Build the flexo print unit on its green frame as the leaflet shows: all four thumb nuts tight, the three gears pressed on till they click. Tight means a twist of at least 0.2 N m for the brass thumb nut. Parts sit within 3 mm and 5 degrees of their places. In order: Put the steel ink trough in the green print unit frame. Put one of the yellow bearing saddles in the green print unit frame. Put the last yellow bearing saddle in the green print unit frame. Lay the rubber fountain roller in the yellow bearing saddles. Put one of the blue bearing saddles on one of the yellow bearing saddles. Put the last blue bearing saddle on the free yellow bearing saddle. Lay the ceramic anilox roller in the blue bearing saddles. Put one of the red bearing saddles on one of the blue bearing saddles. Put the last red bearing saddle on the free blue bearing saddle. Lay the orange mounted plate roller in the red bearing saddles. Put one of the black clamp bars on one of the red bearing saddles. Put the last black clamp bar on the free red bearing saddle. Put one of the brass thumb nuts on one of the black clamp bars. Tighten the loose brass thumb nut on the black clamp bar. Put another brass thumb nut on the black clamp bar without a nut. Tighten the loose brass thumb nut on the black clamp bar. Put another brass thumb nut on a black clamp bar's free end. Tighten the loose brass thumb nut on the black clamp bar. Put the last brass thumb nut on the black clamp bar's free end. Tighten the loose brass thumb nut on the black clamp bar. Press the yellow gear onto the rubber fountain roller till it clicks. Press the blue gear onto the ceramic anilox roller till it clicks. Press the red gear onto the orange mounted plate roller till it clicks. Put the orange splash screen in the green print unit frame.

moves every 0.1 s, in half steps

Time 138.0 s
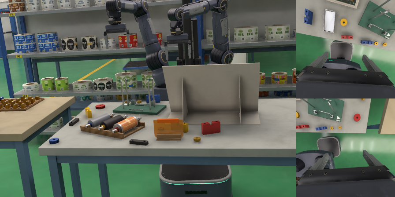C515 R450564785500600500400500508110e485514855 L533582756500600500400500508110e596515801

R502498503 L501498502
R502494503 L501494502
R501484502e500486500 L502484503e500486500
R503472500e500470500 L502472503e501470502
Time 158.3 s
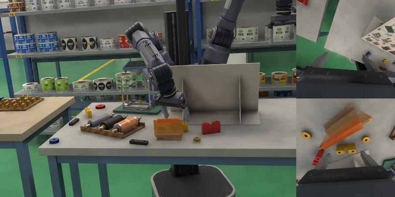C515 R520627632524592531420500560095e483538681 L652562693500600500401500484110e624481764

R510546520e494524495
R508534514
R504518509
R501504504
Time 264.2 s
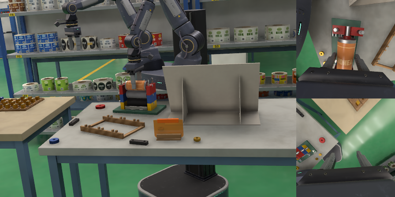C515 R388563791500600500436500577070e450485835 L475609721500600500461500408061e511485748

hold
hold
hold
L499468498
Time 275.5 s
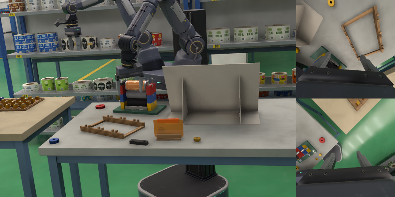C515 R388563791500600500436500577070e450485835 L470604666494598517406500465096e512492703

L520550380490544497500
L520550377490546500500
L520550377488546501500
L520550380488546501500
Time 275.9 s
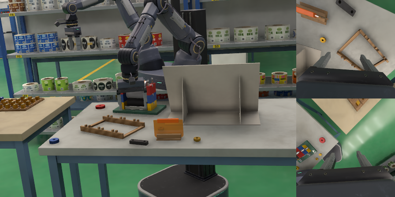C515 R388563791500600500436500577070e450485835 L474615639500599511400500499096e508507687

L518550381488546501500
L517550380488544501500
L514544389490540503500
L513538405491536504500
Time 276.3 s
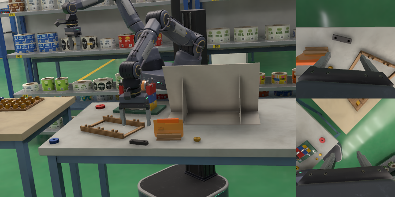C515 R388563790500600500436500577070e450485835 L478626614502600504405501531096e508525673

L510528429492528503500
L505518452494518502500
L500508476497510502500
hold
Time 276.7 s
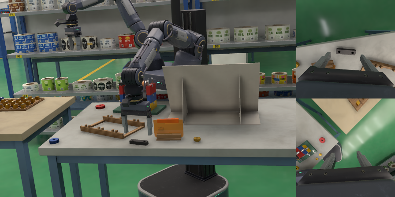C515 R388563790500600500436500577070e450485835 L479630605501600501409500542096e510535668

L501498502498500501500
hold
hold
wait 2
L500498503
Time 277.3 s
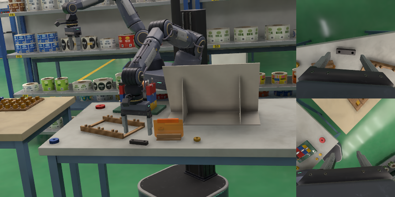C515 R388563790500600500436500577070e450485835 L479630605501600500409500542096e510535668

L498498504
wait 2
L501498502
hold
L501502502500500500492
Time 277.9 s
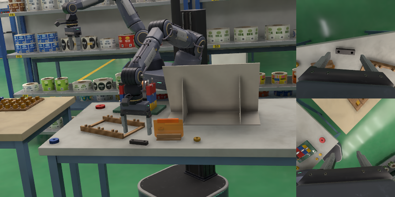C515 R388563790500600500436500577070e450485835 L478630606501600500409500542096e510535668

L503522500
L504544502498498501500
L504548502
L501536502
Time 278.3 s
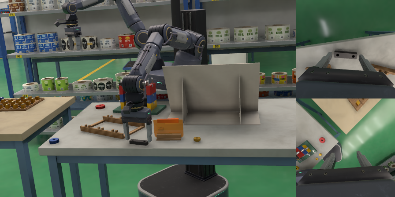C515 R388563790500600500436500577070e450485835 L479638606500600500409500541088e509539667

L501520502
hold
hold
L501498502500500500460
L501498502500500500460
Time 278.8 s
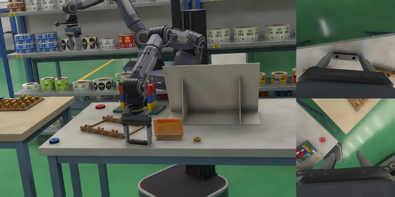C515 R388563791500600500436500577070e450485835 L478640606500600500409500541088e509541666

L503498500500500500460
hold
L501498502500500500460
L501498502500500500490
L501498502500500500490
L501498502500500500490
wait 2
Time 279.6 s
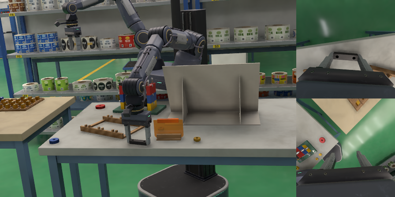C515 R388563790500600500436500577070e450485835 L478640606500600500409500541075e509541666

hold
hold
L499472513498506501500
L492446530498512501500e494440522
L482436564500526500500e488416538
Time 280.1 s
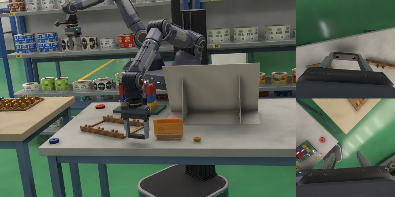C515 R388563790500600500436500577070e450485835 L477633610500600499412500547075e509534669

L474446595502538499500e489412547
L470444613502546499500e494408556
L469444618502548499500
L467444619500548500500
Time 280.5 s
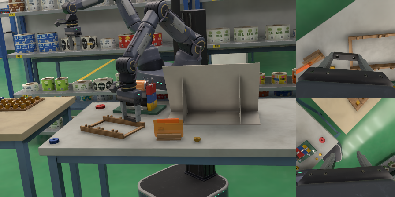C515 R388563791500600500436500577070e450485835 L470621634500600499433500574075e508515680

L466444621501550502500
L469444618502550499500
L467444619502550499500
L466444621502548499500
